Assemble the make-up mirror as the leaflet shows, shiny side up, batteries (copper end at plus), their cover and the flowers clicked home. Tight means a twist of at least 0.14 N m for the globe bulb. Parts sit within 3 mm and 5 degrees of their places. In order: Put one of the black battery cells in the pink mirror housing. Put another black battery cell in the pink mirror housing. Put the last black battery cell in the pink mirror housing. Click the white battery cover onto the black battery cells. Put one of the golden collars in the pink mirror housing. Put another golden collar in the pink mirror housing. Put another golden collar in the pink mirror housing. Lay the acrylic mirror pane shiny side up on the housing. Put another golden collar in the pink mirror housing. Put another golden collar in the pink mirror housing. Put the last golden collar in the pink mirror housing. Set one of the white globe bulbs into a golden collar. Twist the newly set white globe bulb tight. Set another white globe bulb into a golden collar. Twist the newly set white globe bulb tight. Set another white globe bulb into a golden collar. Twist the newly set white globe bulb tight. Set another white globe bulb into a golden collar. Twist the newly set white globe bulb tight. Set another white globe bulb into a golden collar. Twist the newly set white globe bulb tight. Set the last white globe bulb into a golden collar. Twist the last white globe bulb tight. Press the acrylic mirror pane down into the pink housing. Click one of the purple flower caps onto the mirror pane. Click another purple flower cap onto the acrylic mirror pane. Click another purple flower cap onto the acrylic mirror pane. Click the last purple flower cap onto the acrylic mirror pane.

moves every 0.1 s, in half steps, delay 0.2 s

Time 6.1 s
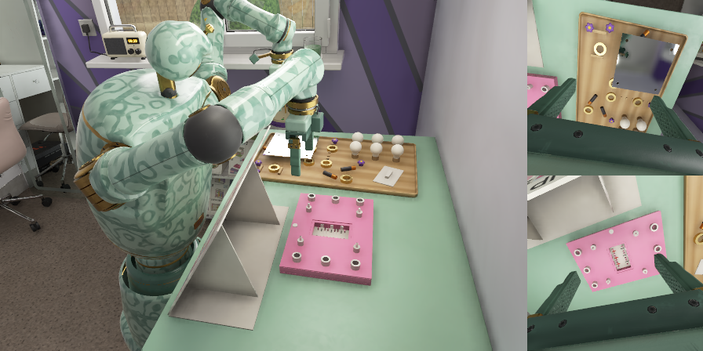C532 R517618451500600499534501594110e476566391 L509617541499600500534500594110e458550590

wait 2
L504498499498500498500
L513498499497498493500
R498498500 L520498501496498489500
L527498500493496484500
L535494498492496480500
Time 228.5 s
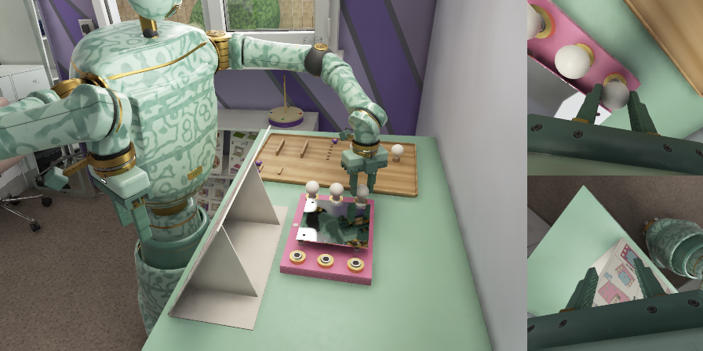C532 R438606381499600500428500570053e366562379 L557658470500600500597500523038e537583538

L500500500500524500500
L500500500500548500500
L500500500500576498500
L500500500500598498500
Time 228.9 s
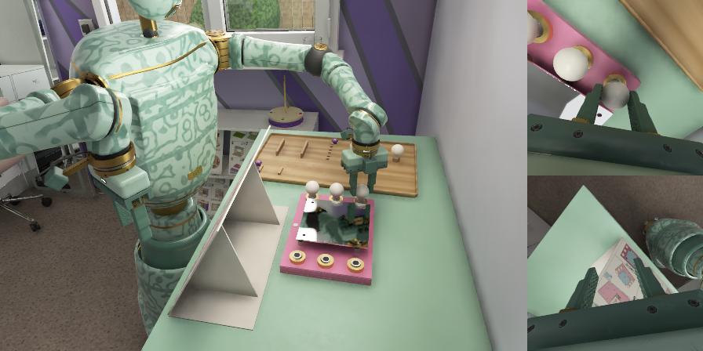C532 R438606381499600500428500570053e366562379 L557658470500600500599500517038e537583538

L500500500498610498500
L500500500498614496500
L500500500498612496500
L500500500498612496500
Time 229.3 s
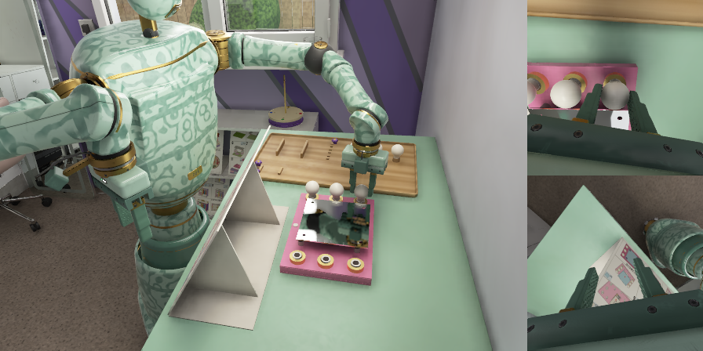C532 R438606381499600500428500570053e366562379 L557658471499600500583501444038e537582537

L498500500498612496500
L498500500496614496500
L498500500496612498500
L498498500498612498500
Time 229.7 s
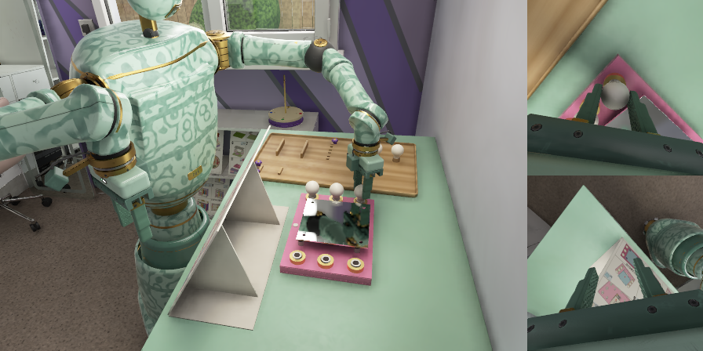C532 R438606381499600500428500570053e366562379 L557658471500600501516501401038e537579536

L498498500498612498500
L498498498498612498500
L498498500498612498500
L498498500498614498500
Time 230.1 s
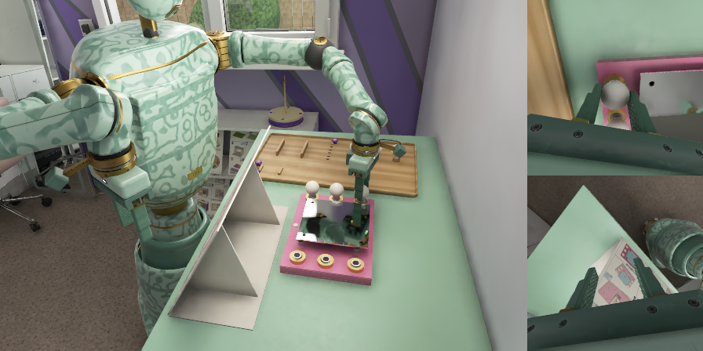C532 R438606381499600500428500570053e366562379 L557659471500600500439500421038e537578536

L498498500498614498500
L498498500500612498500
L498498500500612496500
L498498500498614496500
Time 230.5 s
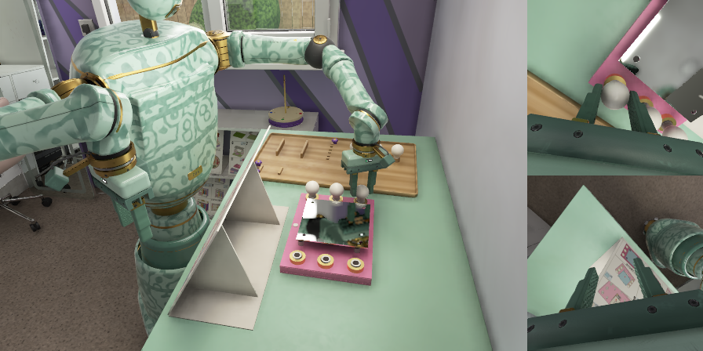C532 R438606381499600500428500570053e366562379 L557659471499600500400499491038e537577535

L498498500498612496500
L498498500498608496500
L498498498498590496500
L498498498498566498500
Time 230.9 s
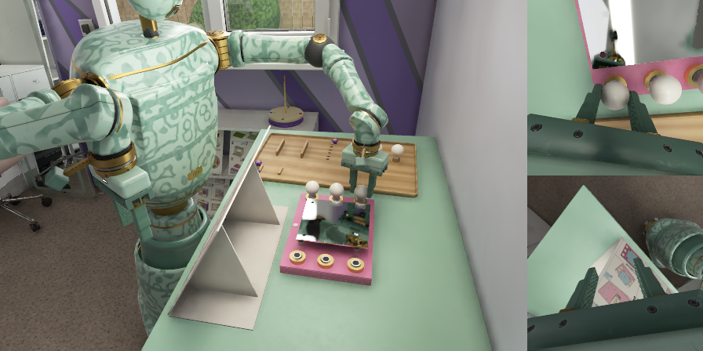C532 R438606381499600500428500570053e366562379 L557659471499600500425499566038e537575535

L498498498498536498500
L498498498498514498500
hold
hold
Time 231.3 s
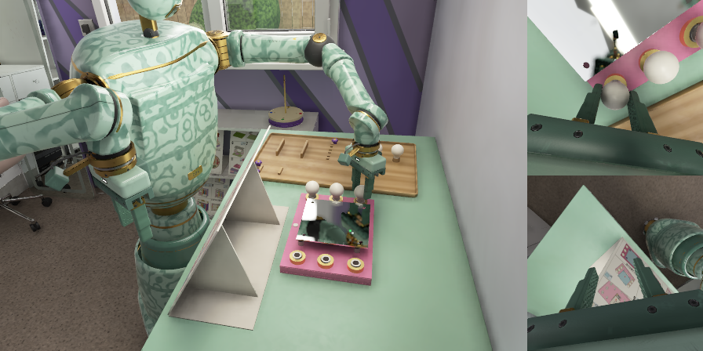C532 R438606381499600500428500570053e366562379 L557659471500600501456499590038e536575534

L498498498498510500500
L498498498498522500500
L498498498498528500500
L498498498498528500500
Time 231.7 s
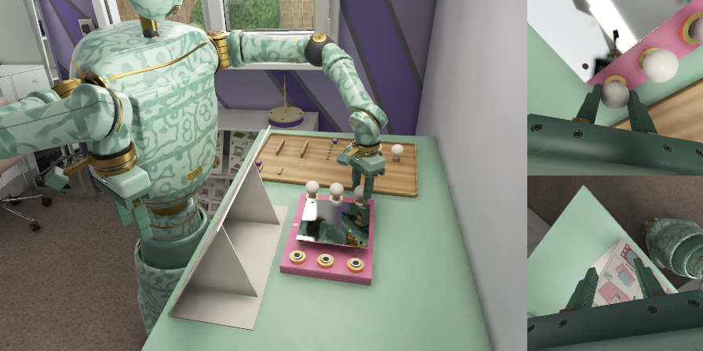C532 R438606381499600500428500570053e366562379 L557659471500600501461499592038e536575534

L498498498498528498500
L498496498498528498500
L500498500498530500500
L500498500500496500500
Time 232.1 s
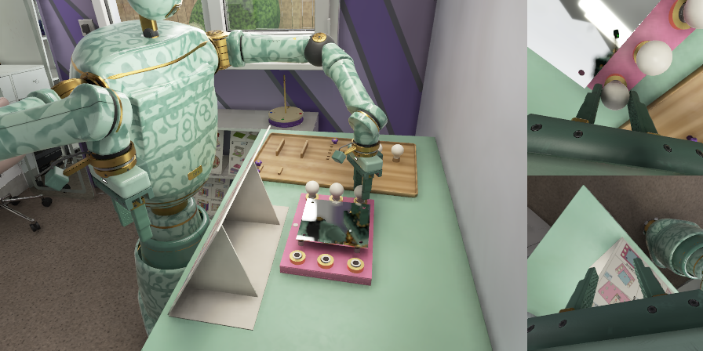C532 R438606381499600500428500570053e366562379 L557659471500600501480499598039e536574534

hold
hold
hold
hold
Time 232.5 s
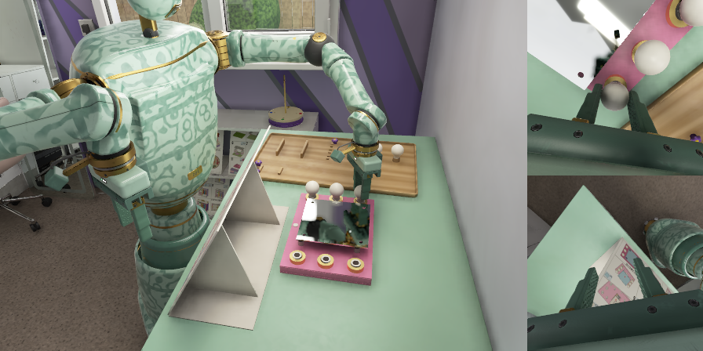C532 R438606381499600500428500570053e366562379 L557659471500600500482500598038e536574534

L500500500500496500512
L500496500
L502482502500498500500
L506468504
L520472515
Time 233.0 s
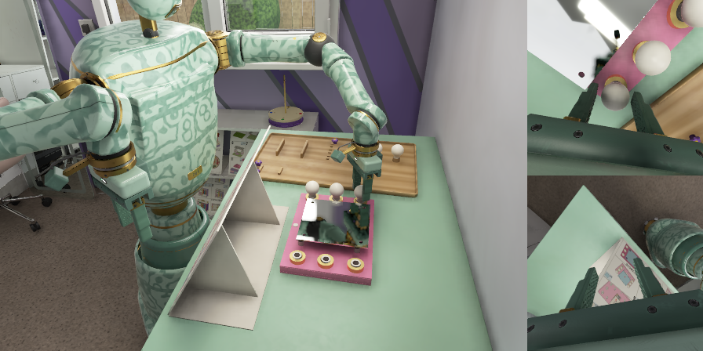C532 R438606381499600500428500570053e366562379 L557658470500600500480500598050e536574534

L541484529500492498500
L565494546500464500500
L584498560500434502508
L588500565500410502500
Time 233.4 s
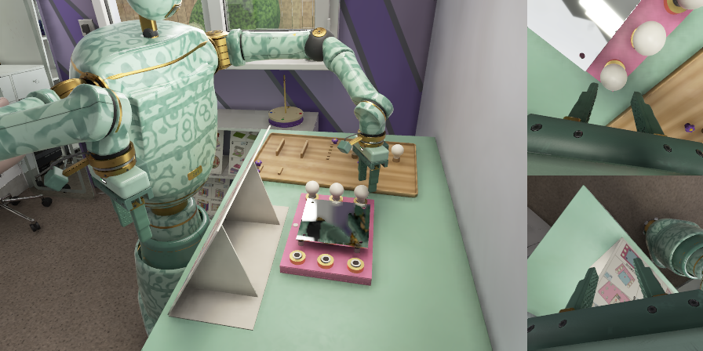C532 R438606381499600500428500570053e366562379 L563654474500600500476500597050e537572537

L586498568500396500500
L578498574500390500500
L572500580500390502500
L563500588500392502500
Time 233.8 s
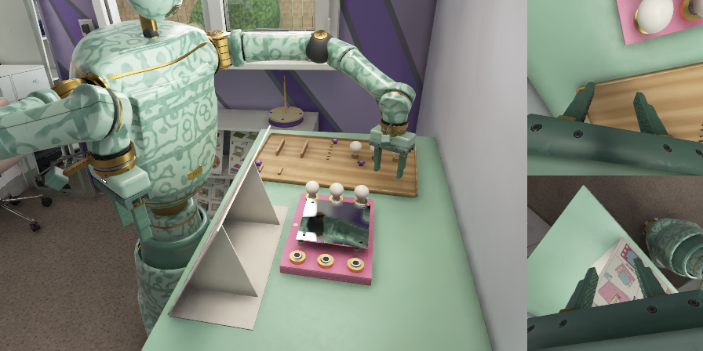C532 R438606381499600500428500570053e366562379 L581653488500600500420500560058e538575541

L553500594500390500500
L541498601500390500500
L533498603500392502500
L529500605500402502500
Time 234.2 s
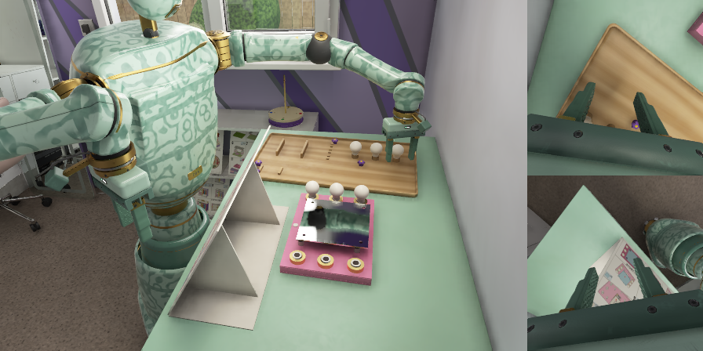C532 R438606381499600500428500570053e366562379 L593654504499600500400499494058e538577548

L525502603500420502500
L518502583500452500500
L512504560
L507502530502496500500
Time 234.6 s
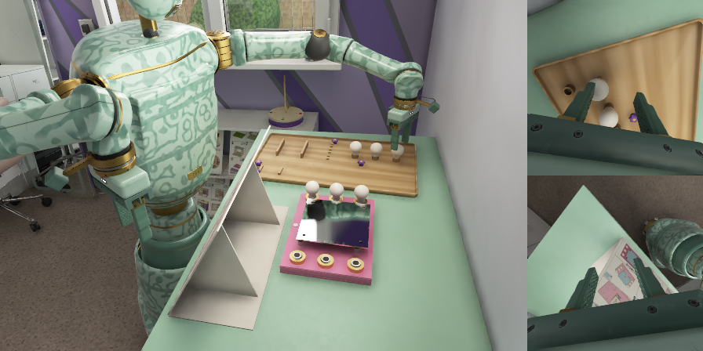C532 R438606381499600500428500570053e366562379 L600654528499600500431499428058e538578559

L502500510502500500500
hold
hold
L500514500
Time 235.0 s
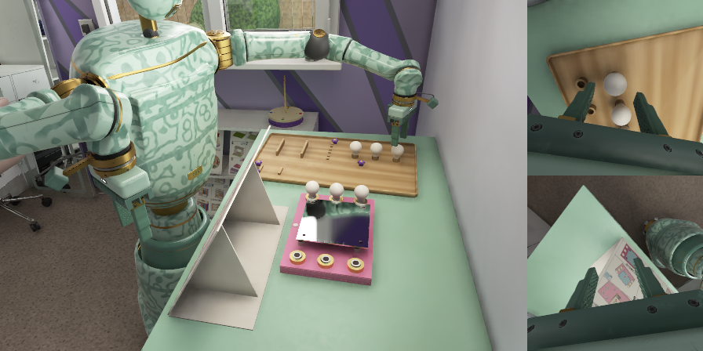C532 R438606381499600500428500570053e366562379 L601654534499600500434500425058e538578562

L500530500500498500500
L498538500
L500536500
L500528500
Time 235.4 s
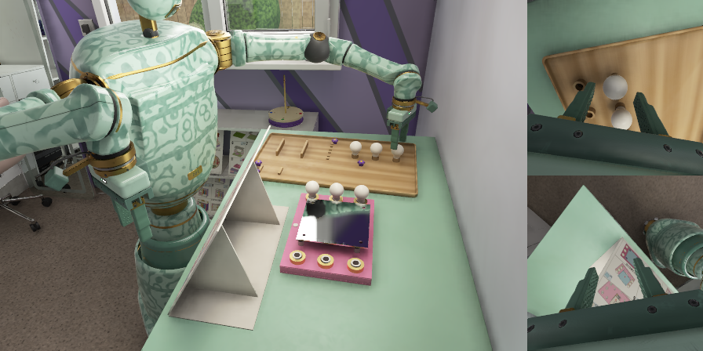C532 R438606381499600500428500570053e366562379 L601659534499600500434500424058e538580561

L500520500
L500510500
hold
hold
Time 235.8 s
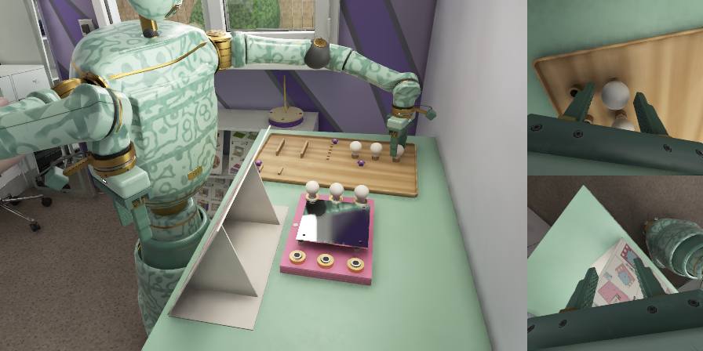C532 R438606381499600500428500570053e366562379 L601664534499600500434500424058e538584559

L498498500500500498460
L498498502500500498460
L500498502500500500460
L500500500500500500490
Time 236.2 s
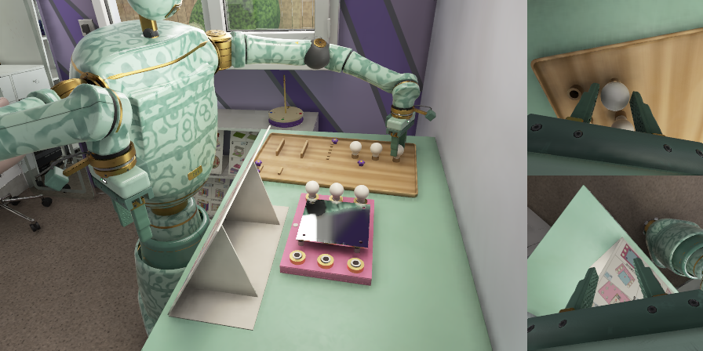C532 R438606381499600500428500570053e366562379 L601664534500600500434500425039e537584559

L498500500500500500490
L498498502500500500490
hold
L500500500
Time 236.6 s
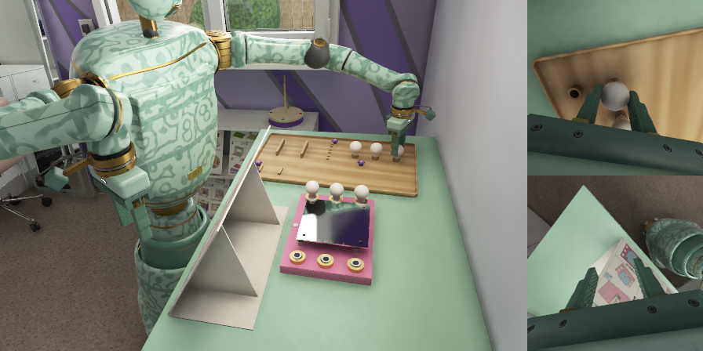C532 R438606381499600500428500570053e366562379 L601664534500600500434500425038e537584560

hold
hold
hold
L500480500
L500458500
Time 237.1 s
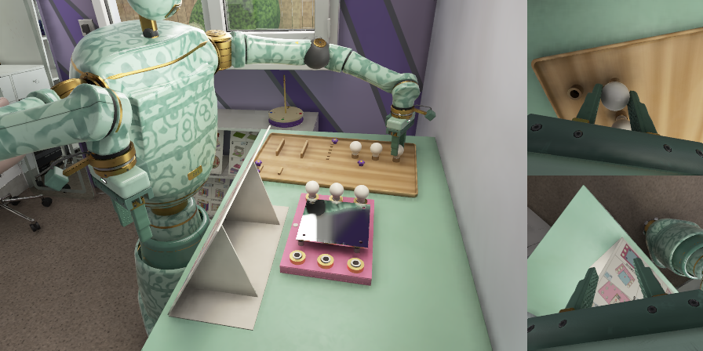C532 R438606381499600500428500570053e366562379 L601664534500600500434500425038e537584559

L498434500
L498422500
L498430500
L498450500
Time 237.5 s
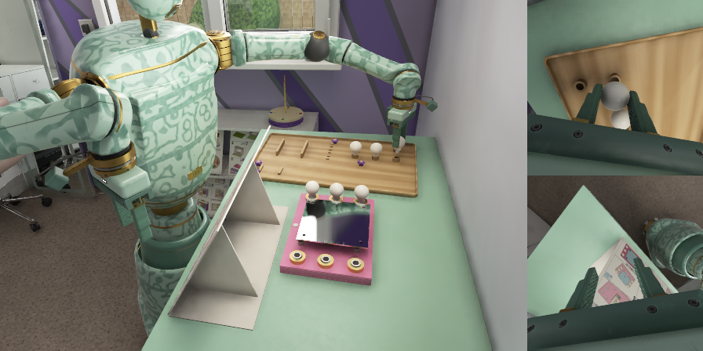C532 R438606381499600500428500570053e366562379 L601657534500600500434501424038e538580562

L498474500
hold
hold
hold
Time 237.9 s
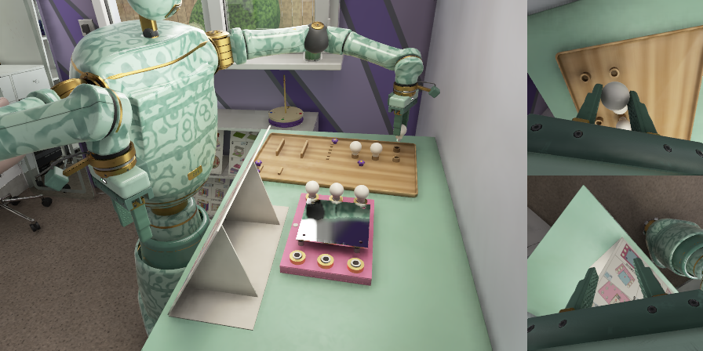C532 R438606381499600500428500570053e366562379 L601646534500600500435500424038e537574565

B500499500
B502492500
B505478500
B509463500
B511451500
B512445501
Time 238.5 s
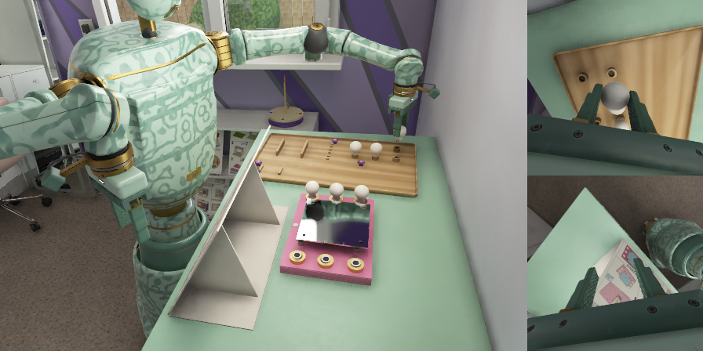C532 R438606380499600499428500570053e365562375 L600646532500600500435500424038e536574561

B513445501
L500500504 B512449501
B509459500
B506473500
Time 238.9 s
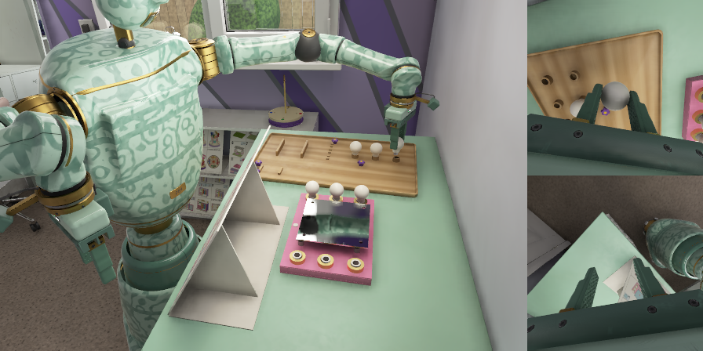C532 R429606356499600500428500569053e357562354 L591646509500600500435501424038e528574540

B503488500
hold
hold
hold
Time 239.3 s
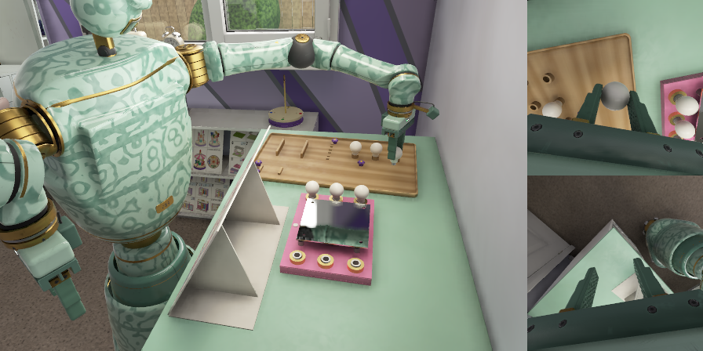C532 R424606344500600500428500569053e352562342 L586645497500600501435501424038e523574528

hold
hold
hold
hold
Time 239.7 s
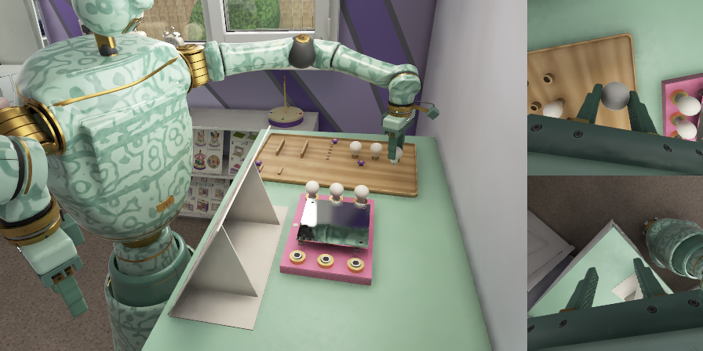C532 R424606344499600500428500569053e352562343 L587646498500600500435500424038e523574529

hold
hold
L487498480500498500500
L475498459500494500500
L460498433500482500500
